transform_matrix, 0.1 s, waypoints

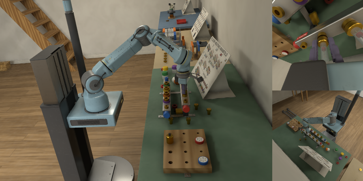R 585 -109 960, 0 0 -100, 29 96 0, 26. Base. Camera 538 -1337 1591, -15 89 -44, 99 11 -11
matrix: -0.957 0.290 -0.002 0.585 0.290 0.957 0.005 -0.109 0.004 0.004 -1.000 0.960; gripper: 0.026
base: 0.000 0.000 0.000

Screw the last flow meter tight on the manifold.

matrix: -0.959 0.282 -0.002 0.587 0.282 0.959 0.004 -0.109 0.003 0.003 -1.000 0.959; gripper: 0.036
